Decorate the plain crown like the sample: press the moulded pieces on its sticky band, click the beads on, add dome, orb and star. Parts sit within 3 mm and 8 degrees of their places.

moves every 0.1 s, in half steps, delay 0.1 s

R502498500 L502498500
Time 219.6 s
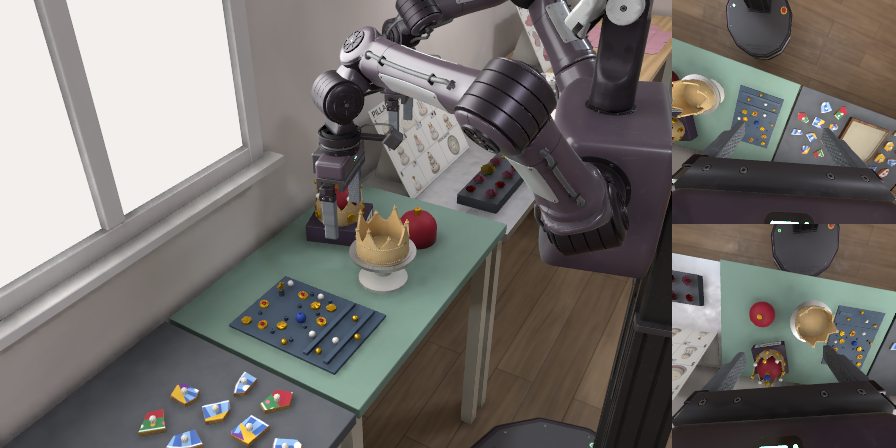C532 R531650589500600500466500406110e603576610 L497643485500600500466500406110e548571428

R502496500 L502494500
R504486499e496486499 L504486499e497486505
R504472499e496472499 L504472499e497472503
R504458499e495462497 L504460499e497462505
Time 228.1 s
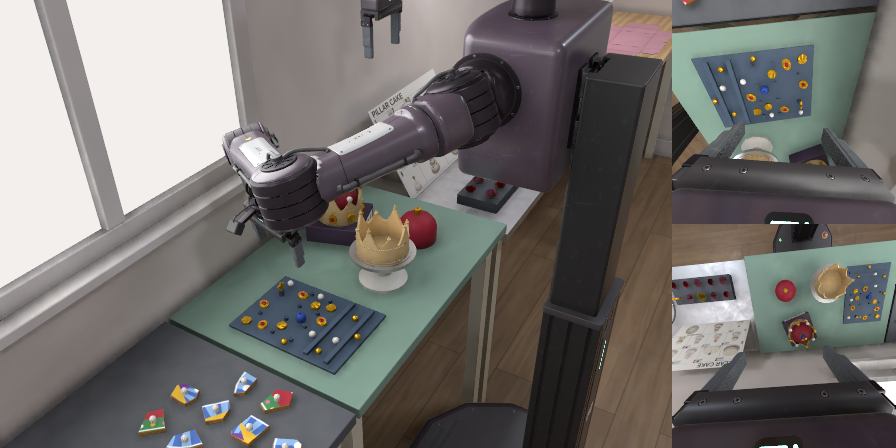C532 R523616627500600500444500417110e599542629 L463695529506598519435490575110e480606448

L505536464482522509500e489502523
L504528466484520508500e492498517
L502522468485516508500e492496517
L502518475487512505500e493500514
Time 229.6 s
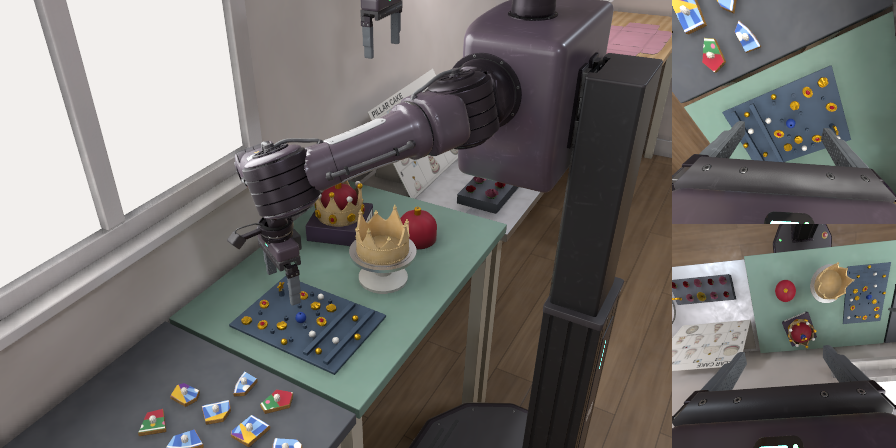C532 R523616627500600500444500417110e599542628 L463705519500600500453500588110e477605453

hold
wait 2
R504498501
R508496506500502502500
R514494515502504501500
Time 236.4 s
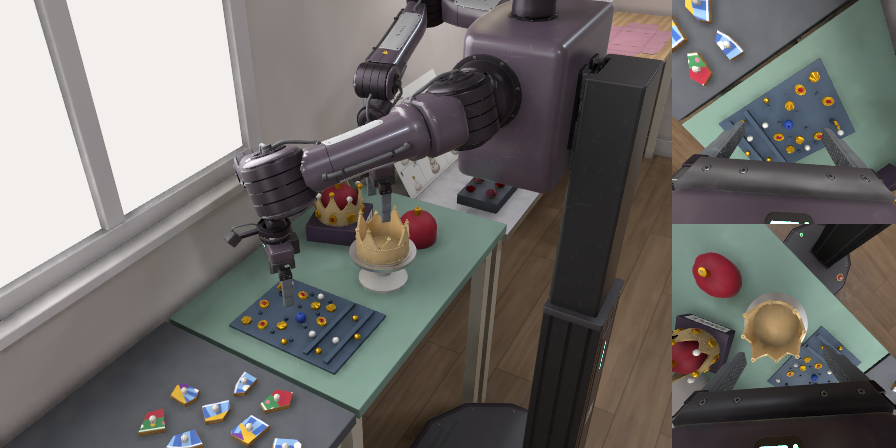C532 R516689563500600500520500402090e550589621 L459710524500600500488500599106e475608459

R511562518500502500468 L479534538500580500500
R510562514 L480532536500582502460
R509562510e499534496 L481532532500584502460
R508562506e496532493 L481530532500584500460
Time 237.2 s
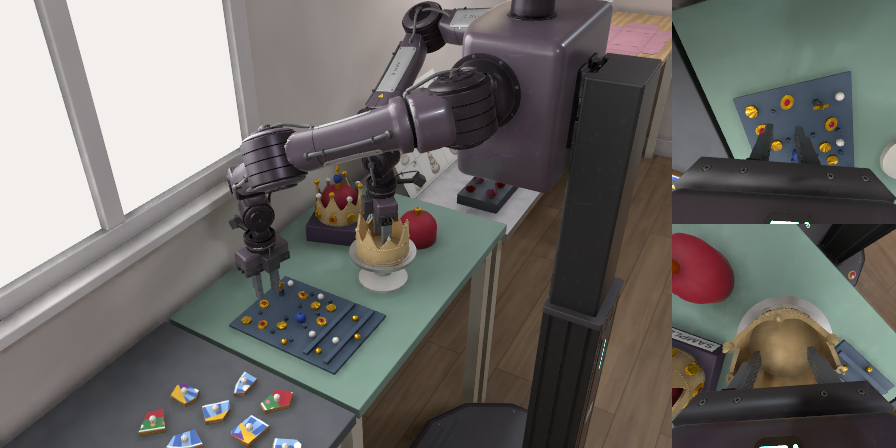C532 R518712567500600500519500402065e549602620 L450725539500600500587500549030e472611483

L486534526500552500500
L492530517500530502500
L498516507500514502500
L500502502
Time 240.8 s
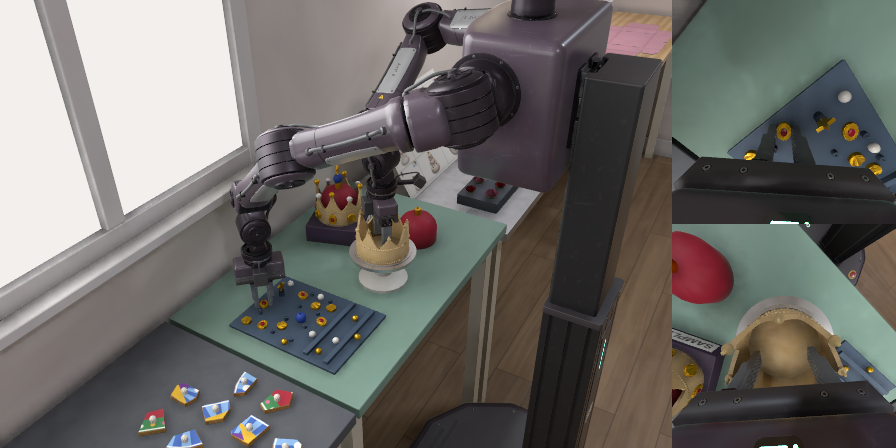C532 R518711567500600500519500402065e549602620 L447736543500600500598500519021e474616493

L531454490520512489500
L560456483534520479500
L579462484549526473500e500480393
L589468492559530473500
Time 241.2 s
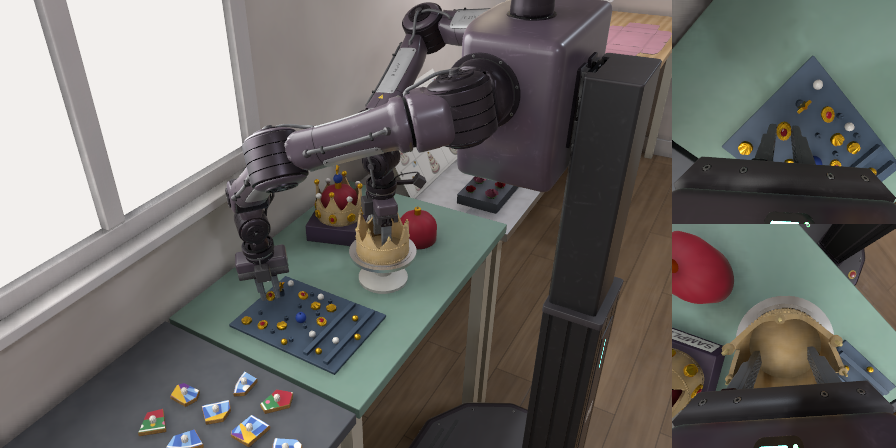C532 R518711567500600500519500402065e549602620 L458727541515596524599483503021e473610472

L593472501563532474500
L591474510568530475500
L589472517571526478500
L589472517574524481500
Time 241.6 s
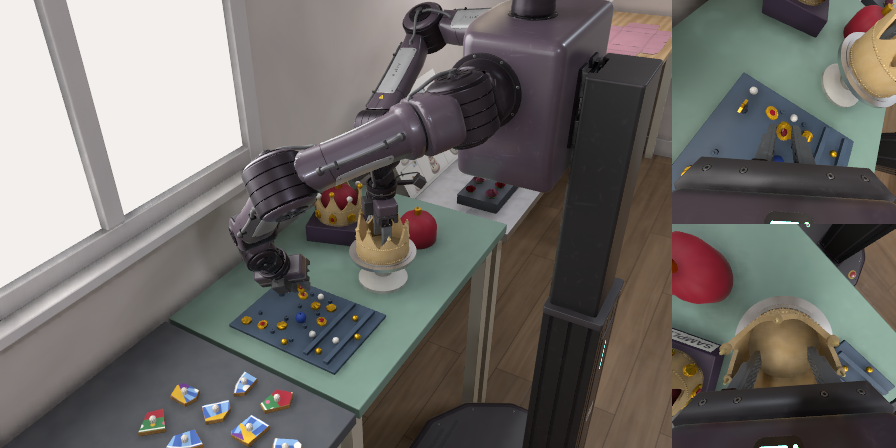C532 R518711567500600500519500402065e550602620 L477721542540569560591473470021e478614456

L589472517575520485500
L588472515575516487500
L589472517571512488500
L585474520565506490500
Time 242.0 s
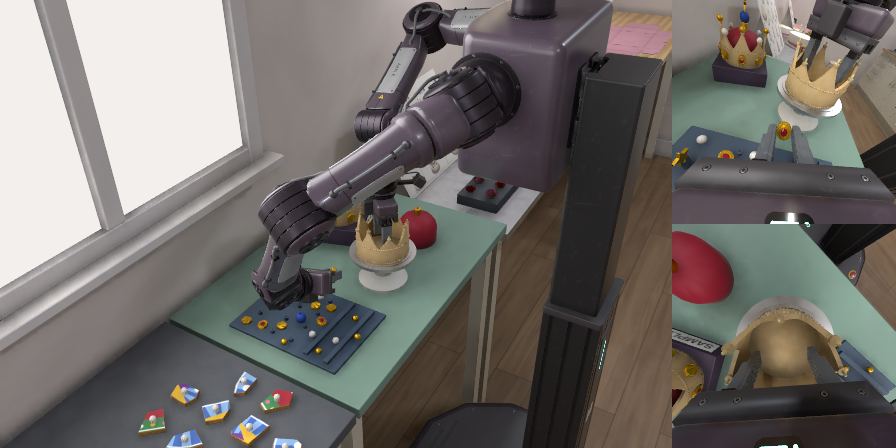C532 R518711567500600500519500402065e550602621 L494715546553530579585486448021e485627453

R502500501 L572480523550502494500
L554488526530500497500
L532494521514500499500
L515498509506500499500
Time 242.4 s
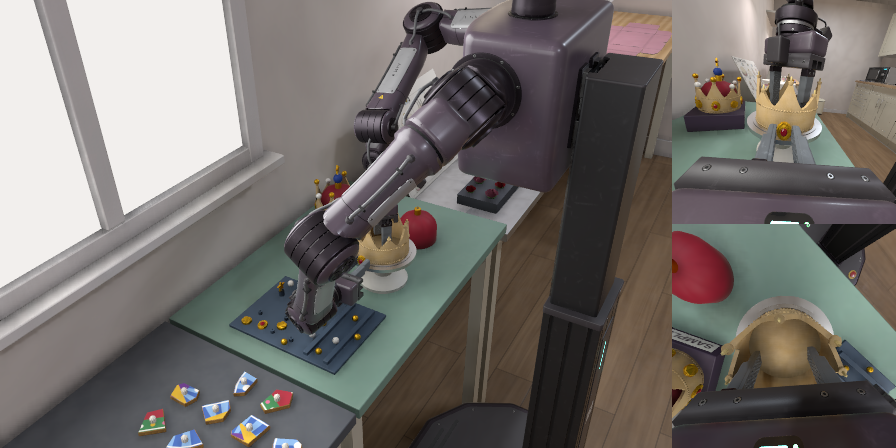C532 R518711567500600500519500402065e549602620 L507712551555501583583500444021e491638455

L505498503
hold
hold
L503498503498500500500
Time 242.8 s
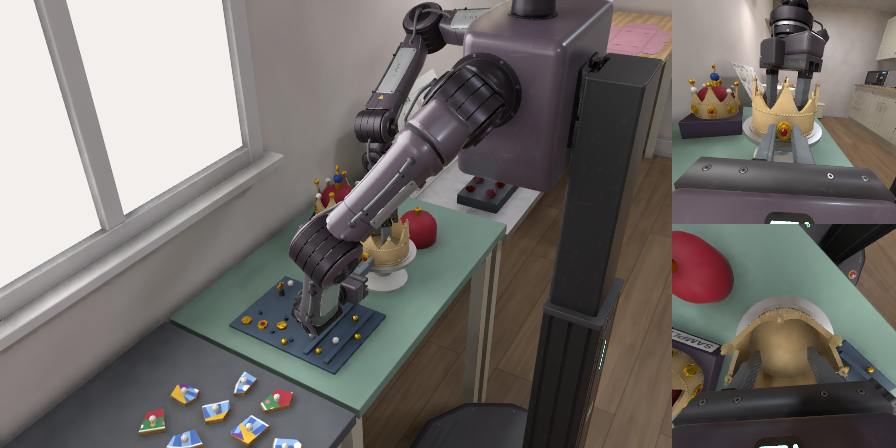C532 R518711567500600500519500402065e549602620 L508712551555499583583500445021e491638456

L504496507
L504496509
L508498508500502500500
L508498508
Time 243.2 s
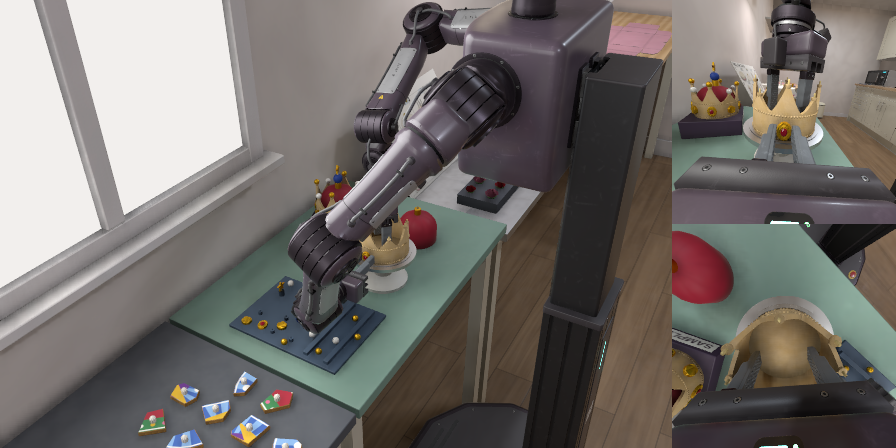C532 R518711567500600500519500402065e549602620 L508711553556500583583500444021e490638457

L508498506
L508498506
L508498508
hold
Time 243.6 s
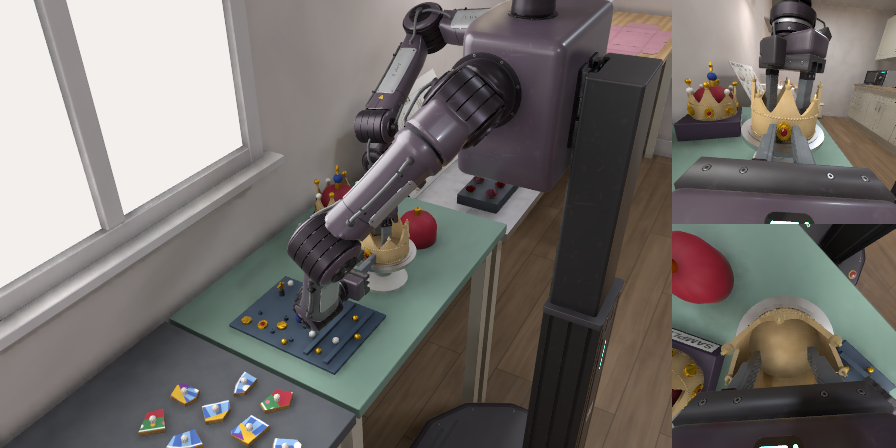C532 R518711567500600500519500402065e549602620 L509711554556500583583500444021e490638457

hold
hold
L505498503500500500507
hold
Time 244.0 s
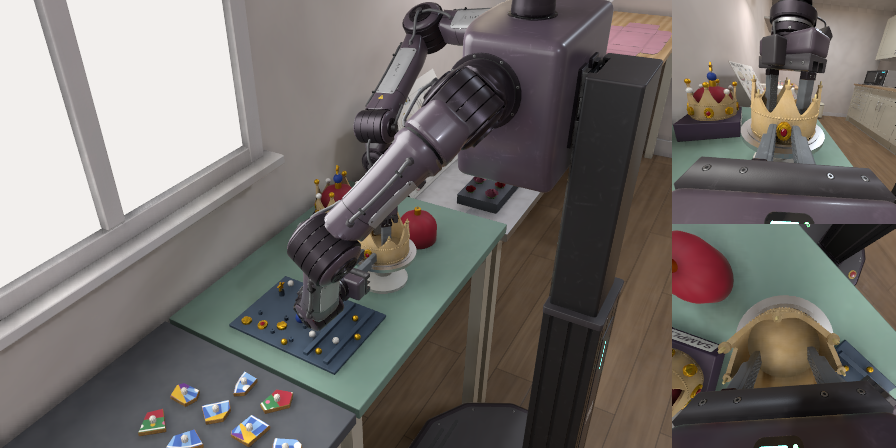C532 R518711567500600500519500402065e549602620 L510711554556500583583500444021e490638457

hold
hold
hold
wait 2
L490500486489498499500
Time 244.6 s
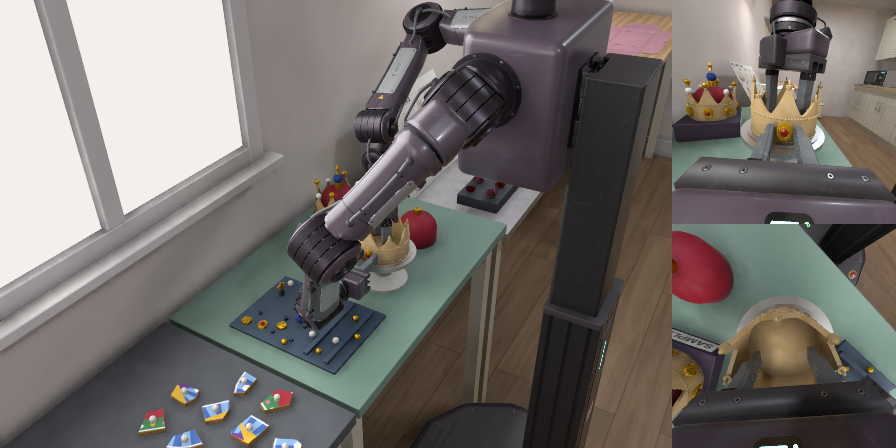C532 R518711567500600500519500402065e549602620 L510711554556500583583500444028e490638457

R504498499500498500500 L474502471476496494503
L458504465456492488500
R502498500500500500516 L450506467436486483500
R502498500500500500500 L449508468425478480500
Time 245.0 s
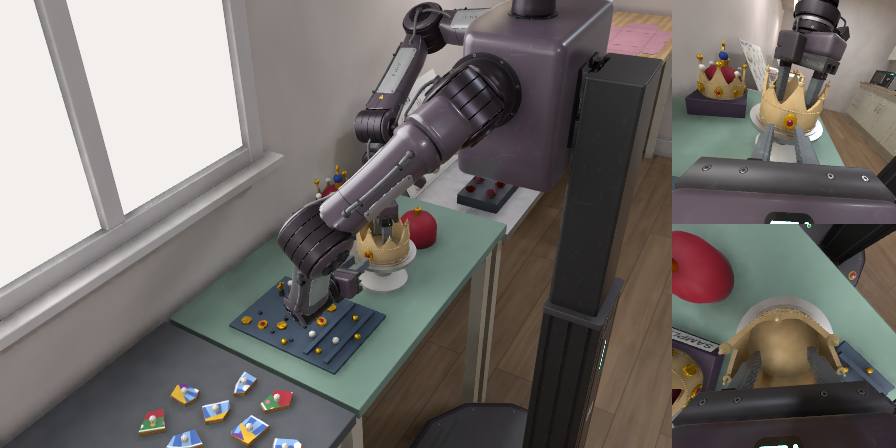C532 R518711567500600500520500402065e549602620 L501712548552522583585475453028e486627450

L450508471423470480503
L450510473423462482500
L450512473428456485500
R502500501 L452514473431448488500
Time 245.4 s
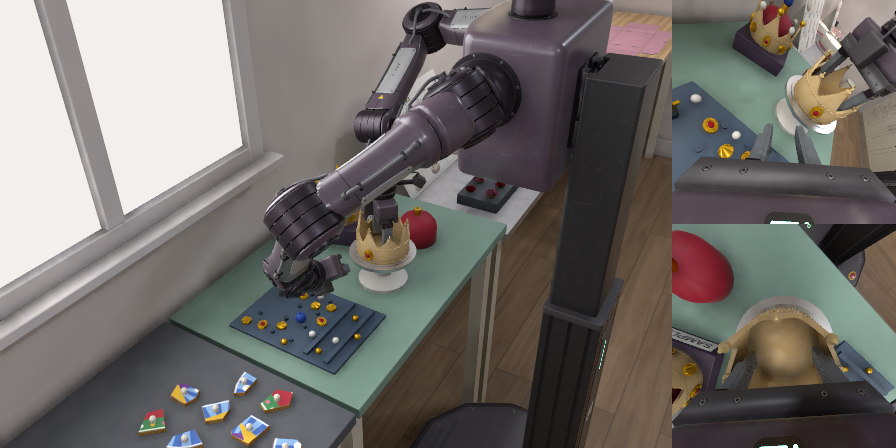C532 R518711567500600500520500402080e549602620 L489715541536561571586448501031e485615443

L450514473434442492500
L450516471441436496500
L450518471447432501500
L451520471450430506500
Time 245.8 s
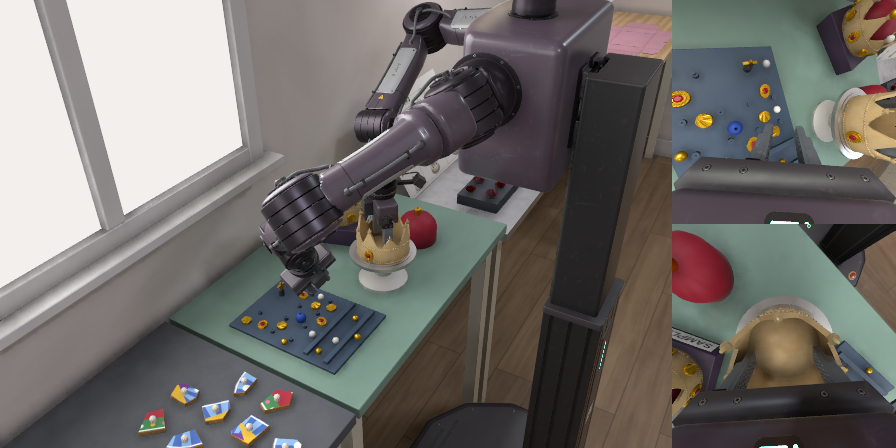C532 R518711567500600500520500402080e549602620 L478719535510588547567459562031e484612443

L448520472455426511500e479510540
L448522472463422518500
L447524470467422523500
L447528470474426527500
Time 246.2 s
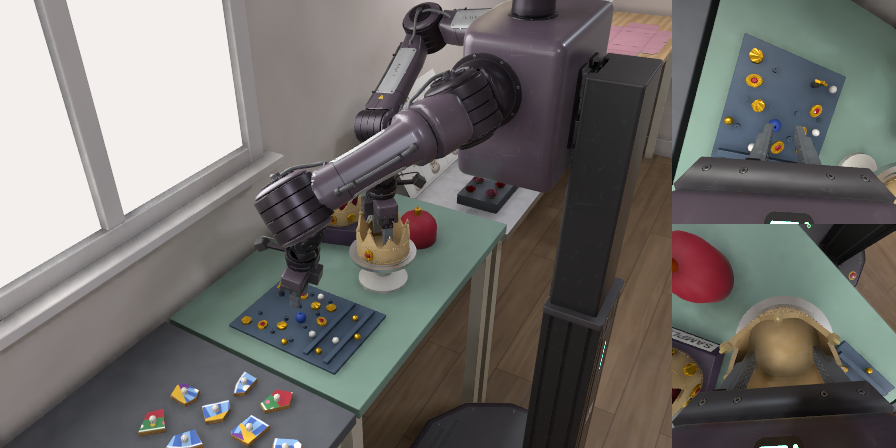C532 R518711567500600501520501402080e549602620 L466724528480597516523489597031e480616452

L450530471481432530500
L466532478485450524500
L481528488492470517500
L492518494496486509500
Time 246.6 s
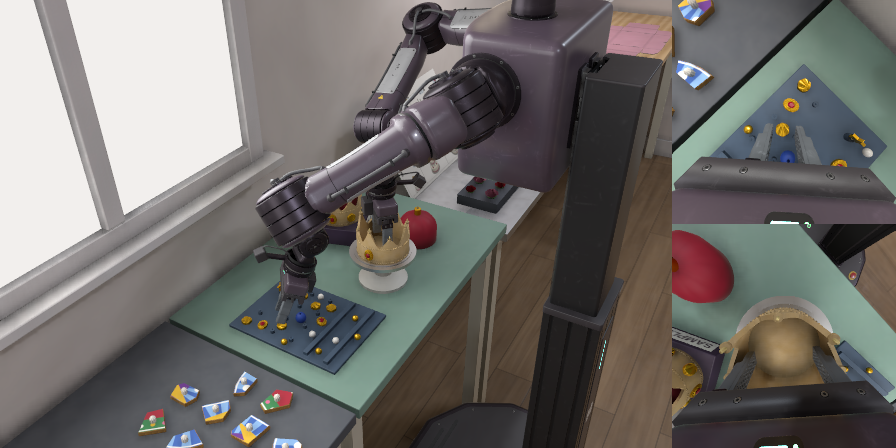C532 R518711567500600501520501402080e549602620 L457730524461592494485500599031e480624462

hold
hold
hold
L502510500500498502500
L502520501500496502500
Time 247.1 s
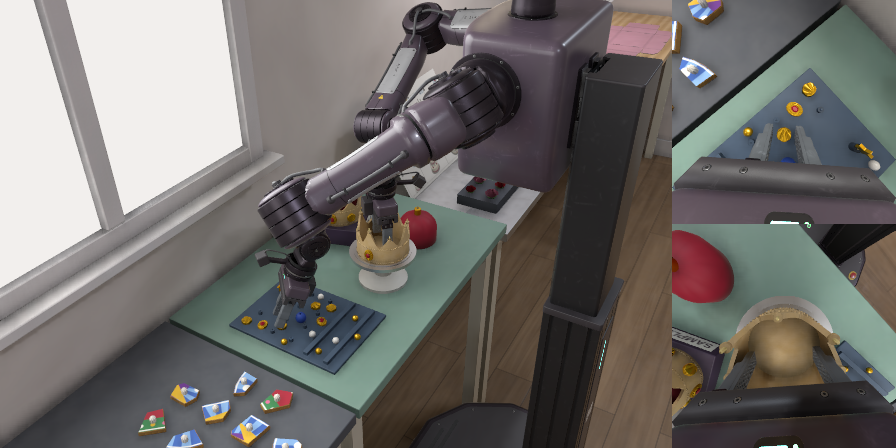C532 R518711567500600501520501402080e549602620 L457731523460591493483500599031e480626463

L502518501
L502510500
L502504500
hold
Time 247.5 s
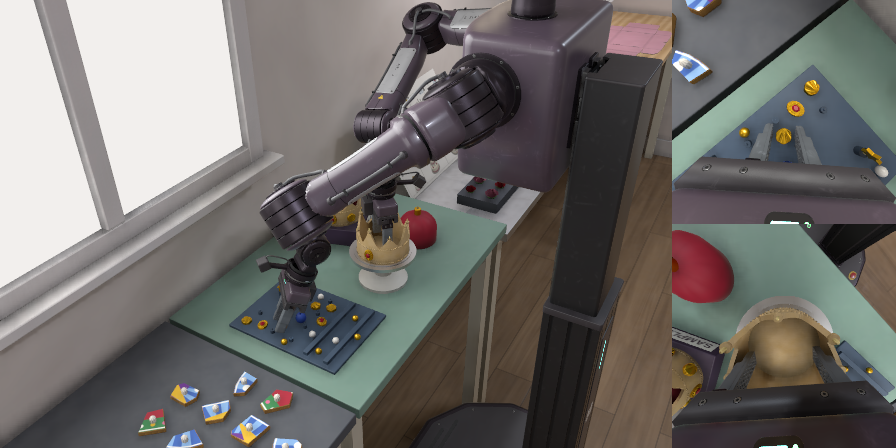C532 R518711567500600501520501402080e549602620 L457735523460591492482500598031e480627465

hold
L502498501500500500497
hold
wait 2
L502498500500500500496
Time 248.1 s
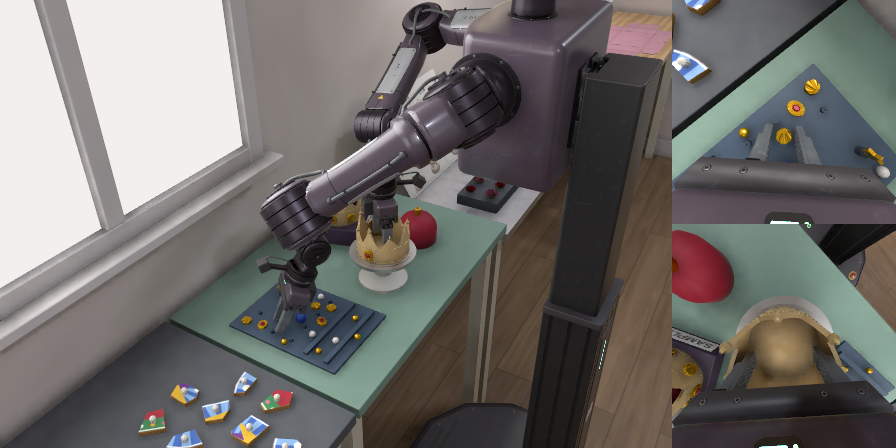C532 R518711567500600501520501402080e549602620 L457735523460591492482500598027e480627465

L502498500500500500497
hold
L502498500500500500497
hold
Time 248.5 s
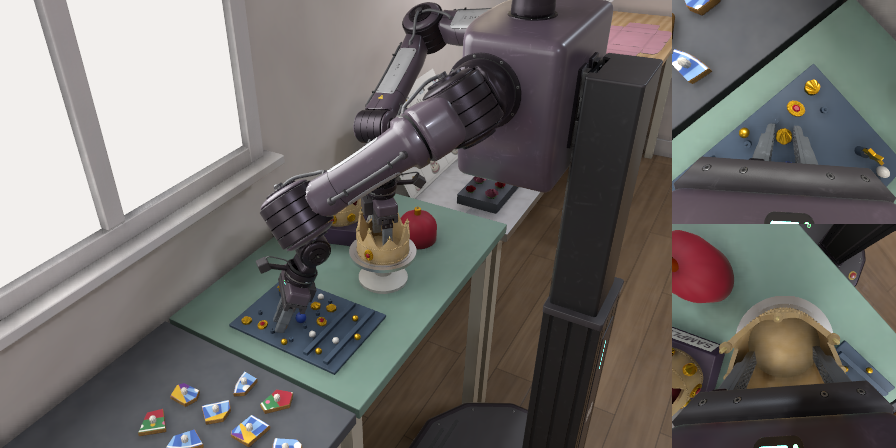C532 R518711567500600501520501402080e549602620 L457735523460591493482500598023e480627465

L502498501500500500497
hold
hold
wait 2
R504500499500480500500 L510474499508496498500
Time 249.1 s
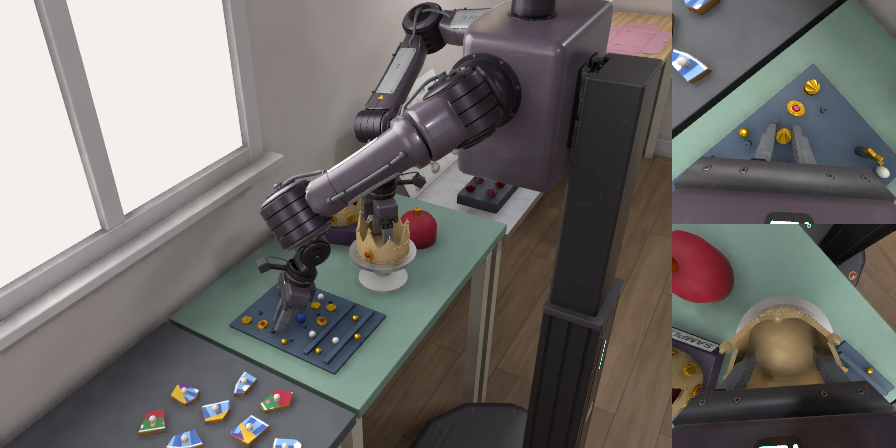C532 R518711567500600501520501402080e549602620 L457735523460591493482500598022e480627465

R504500499500458500500 L520450497517490494500
R504498501500444500500 L540442496533480485500
R504498501500436500500e489476490 L563444496550472477500e521448404
R502498500500432500500 L580450505558466469500
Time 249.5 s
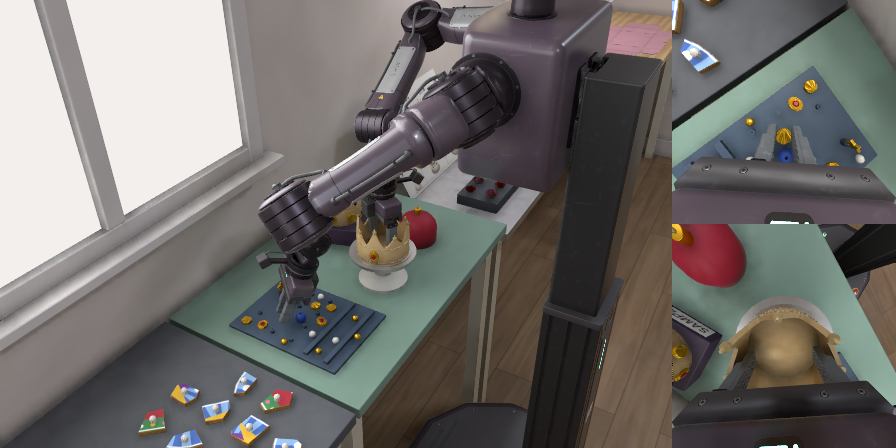C532 R518711567500600500557500418080e548598619 L465724523470595510467479592022e483619449

R502498500500430500500 L584458516561464464500
R500498502500430502500e488474486 L587470526560464458500
R503498503498434500500e494484493 L585478534560464452500
R503498503500442500500e500500502 L584484539557466448500e519492477
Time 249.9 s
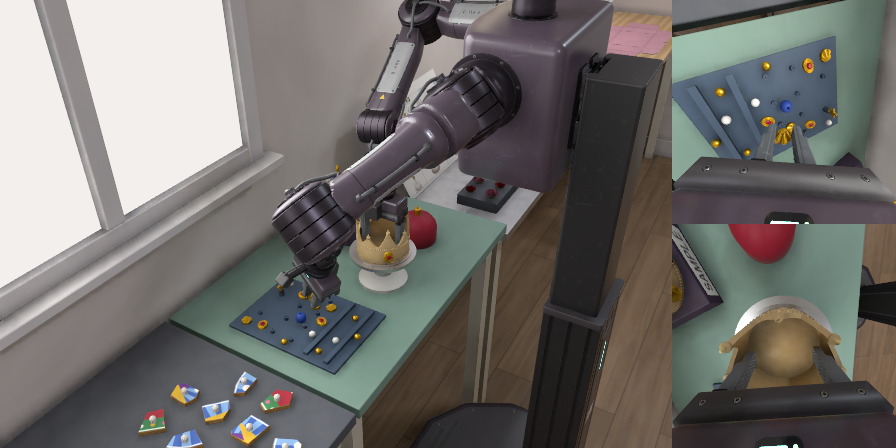C532 R518711566500600500588501452080e546594616 L481717527488590543438460568022e491611433

R502498501500452500490 L583486541554468445500e516504483
R502498500500472500500 L583486543551472442500
L587490542548476438500
L584492549545480441500
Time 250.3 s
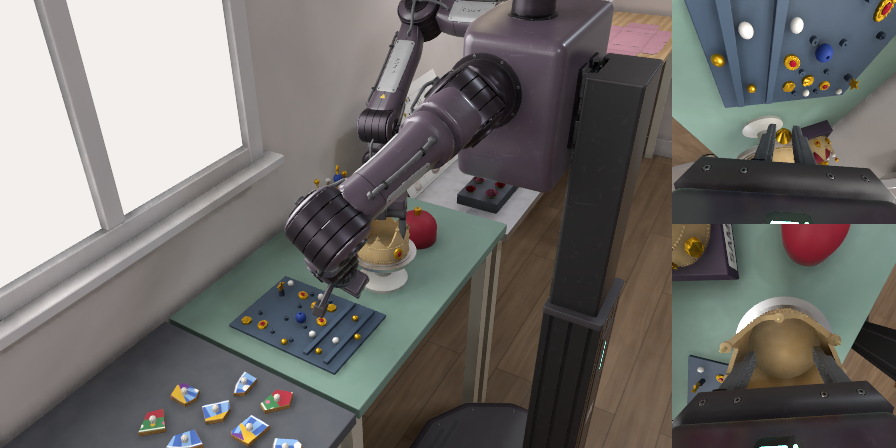C532 R518711566500600500598500479070e546593616 L501714537511562577408476532022e494615431

R502498501 L576494549537484449500
L557494545524492463500
L536496538514496480500
L518498522506498492500
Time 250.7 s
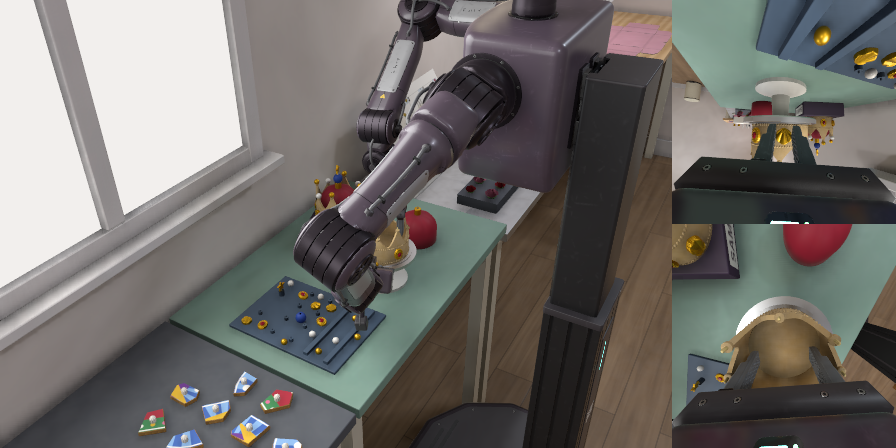C532 R518711567500600500598500479070e546593616 L513713547519541589402498521022e495626436

L508500506
hold
hold
L501500506501502504500
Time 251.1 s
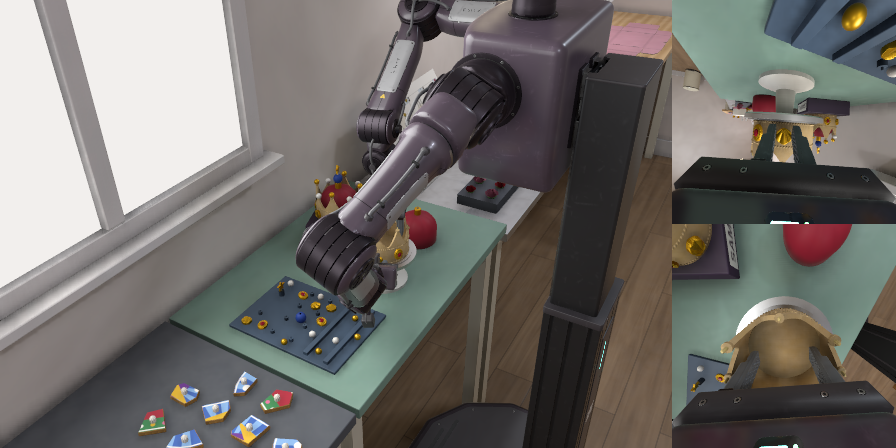C532 R518711567500600500598500479070e546593616 L514713548519540590402499521022e495626436

L501500510502502508500
R502500501 L501498512
L502498510
L504498509
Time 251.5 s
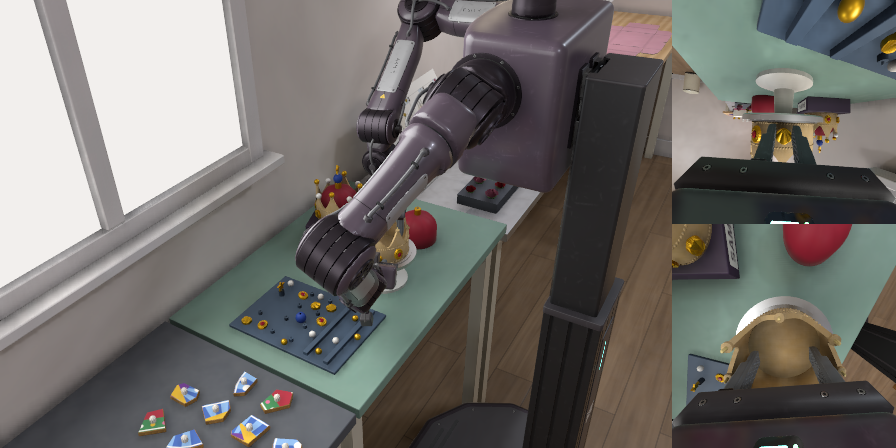C532 R518711567500600500598500479070e546593616 L514713550519540590403496522022e495628438

L506500507
L506500507
L503498505
L503498505
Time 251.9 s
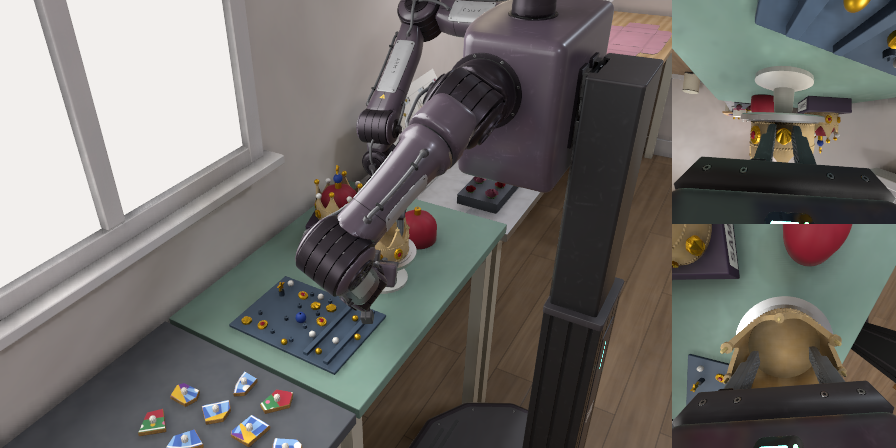C532 R518711567500600500598500479070e546593616 L514713551519540590403496522022e495628438

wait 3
L503498505
hold
hold
L503498505500500502507
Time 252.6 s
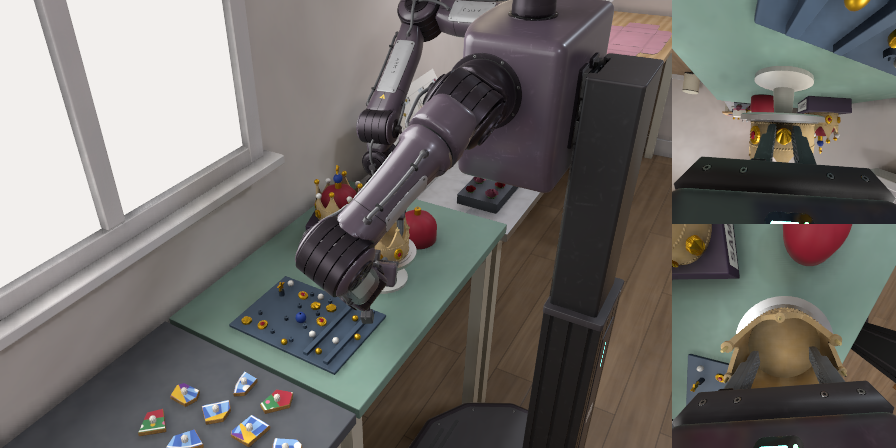C532 R518711566500600500598500479070e546593616 L514714551519540590403496522022e495628438

hold
hold
hold
hold
hold
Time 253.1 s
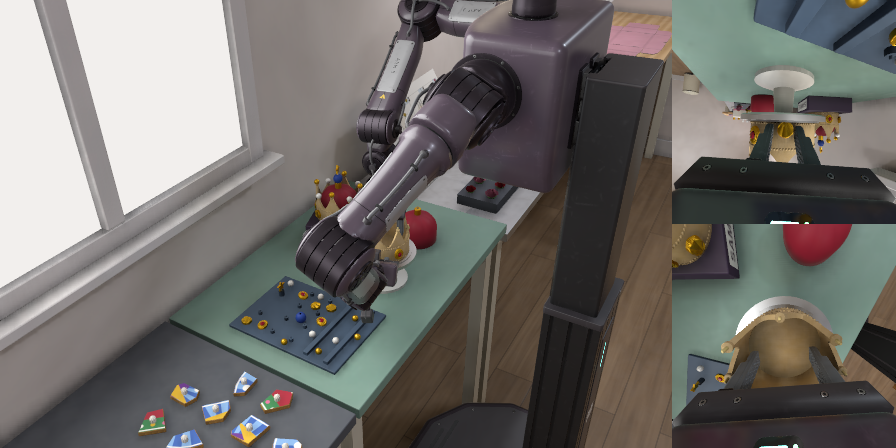C532 R518711567500600500598500479070e546593616 L514713551519540590403495522030e495628438

L503498503500500500500
hold
hold
hold
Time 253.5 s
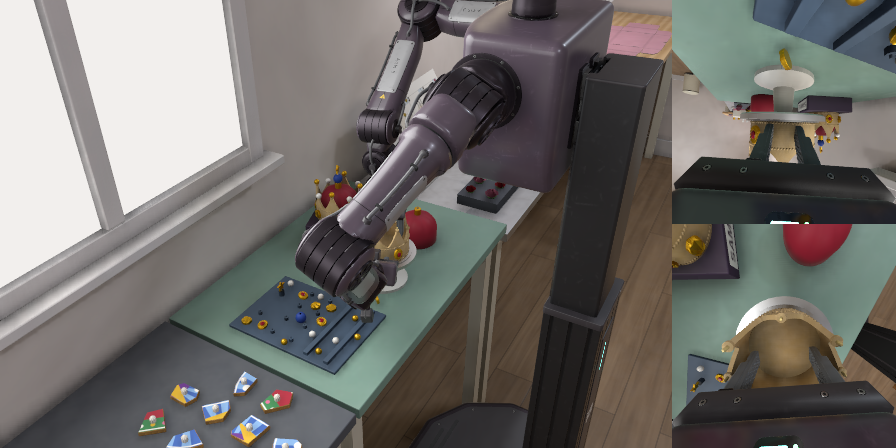C532 R518711567500600500598500479070e546593616 L514713552519540590403495522030e495628438

hold
hold
hold
hold
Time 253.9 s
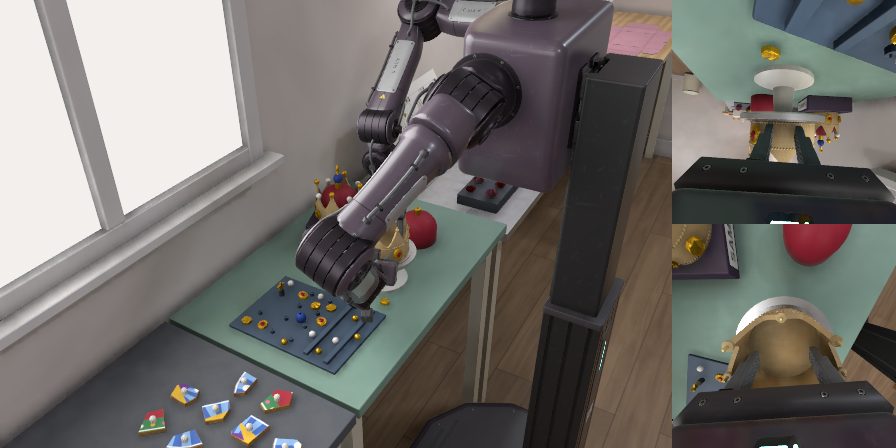C532 R518711567500600500598500479070e546593616 L514713552519540590403495522029e495628438

hold
L499502480494502501500
L497508457487504505500
L497520439472508511500
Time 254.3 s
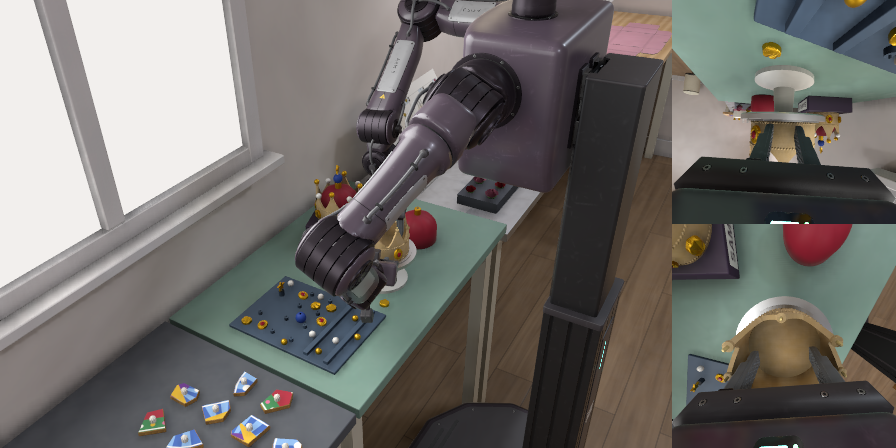C532 R518711567500600500598500479070e546593616 L514714547519545587403495524029e495625436

L502534434456512515500
L512548456445516518500e480482511
L521556486441520519500e469516547
L521550517442520517500
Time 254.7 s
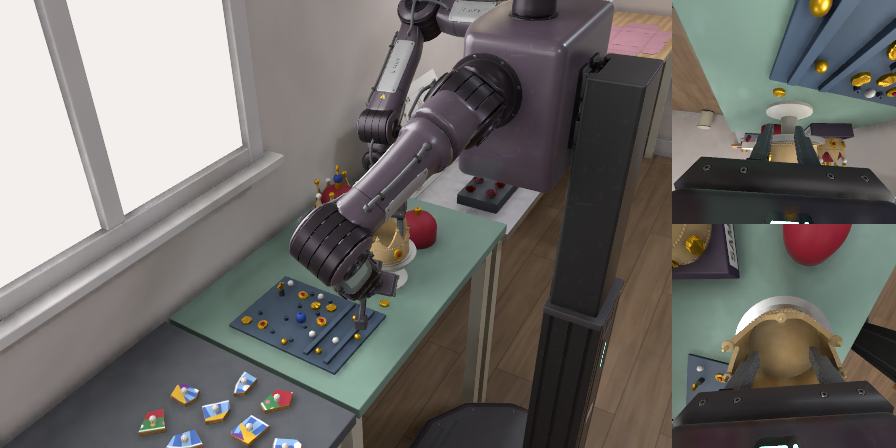C532 R518711566500600500598500479070e546593616 L515722537520572566407494535029e491622438

L519540534450518513500
L512534532465514509500
L509530518481508505500
L506518507
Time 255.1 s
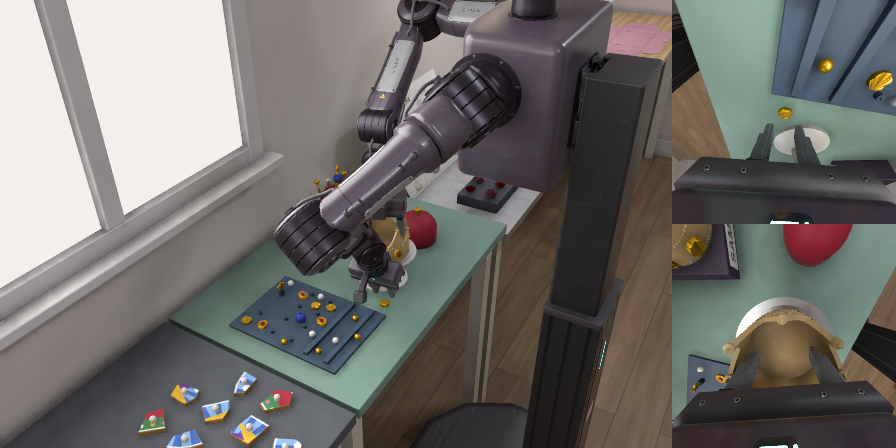C532 R518712567500600500598500479070e546593616 L518732543520591538412500547029e486631455

hold
hold
hold
hold
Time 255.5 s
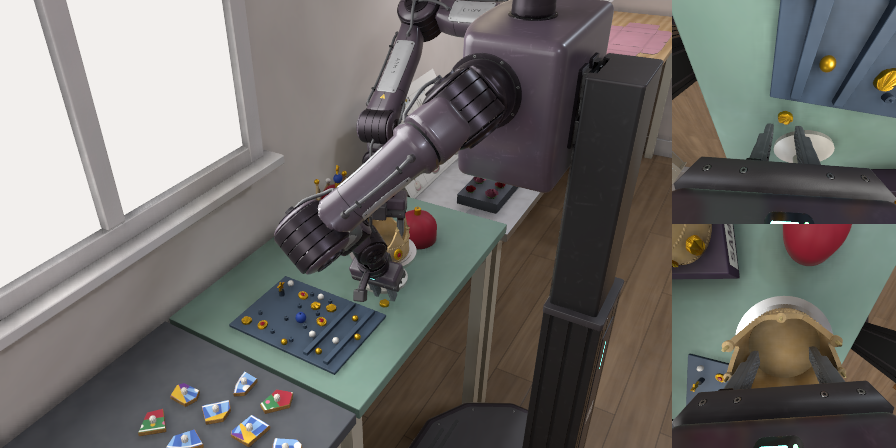C532 R518711566500600500598500479070e546593616 L518733543520591536412500548029e486632456

hold
L502500501
L502500501
hold
hold
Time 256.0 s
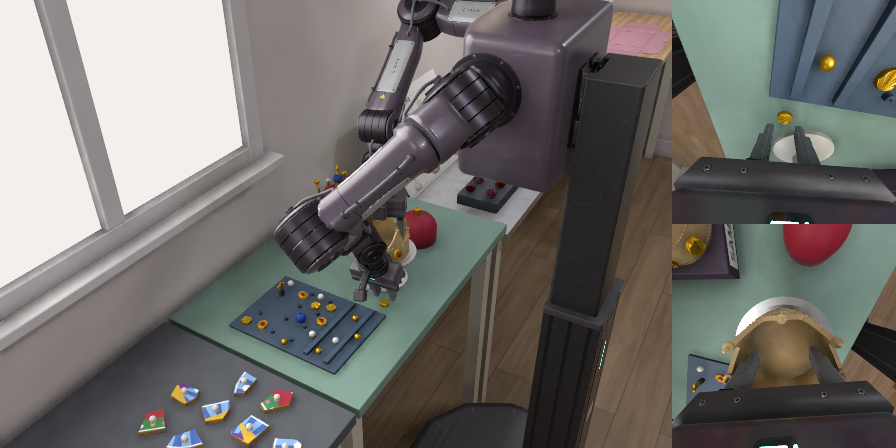C532 R518711567500600500598500479070e546593616 L518733544520591536412500548029e486632456

L502510500
L502518500
L504518499
L502512500
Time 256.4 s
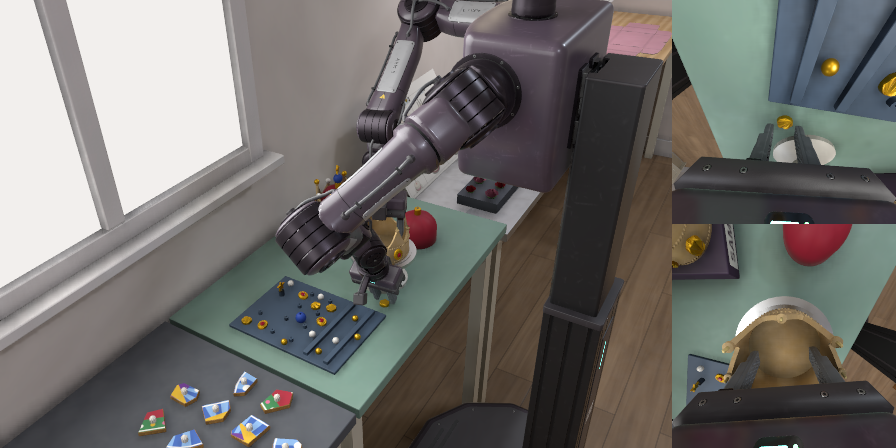C532 R518711567500600500598500479070e546593616 L518736544520591536412500548029e487633457

L502504500499502502500
L502500500
L502498501500500500500
L502498501500498500497
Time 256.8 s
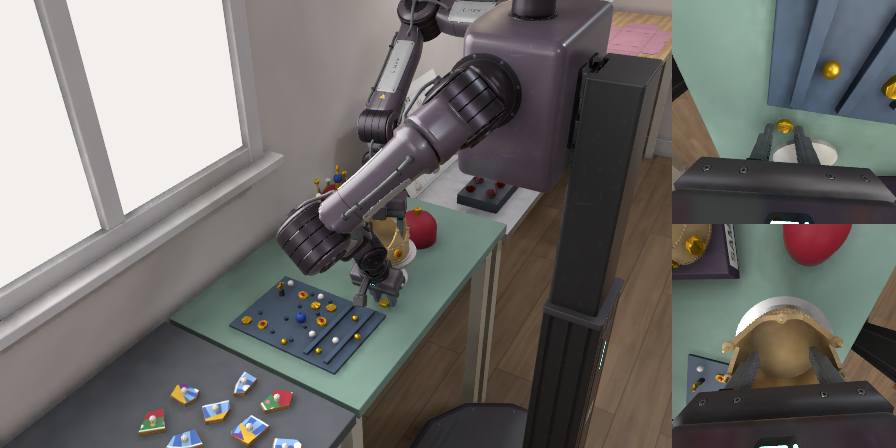C532 R518711567500600500598500479070e546593616 L518737544519591535412500548029e487633457

hold
hold
L502500500
L502500500500500500497
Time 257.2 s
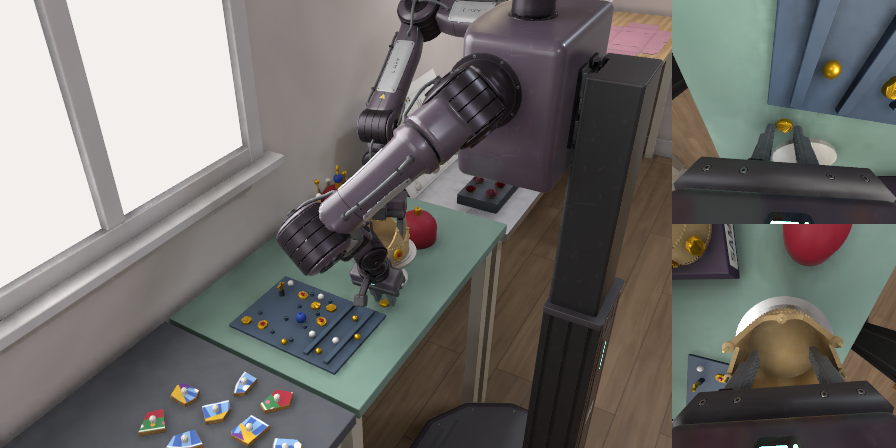C532 R518711567500600500598500479070e546593616 L518737544519592535412500548026e487634457

hold
L502498500500500500497
hold
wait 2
L501478496
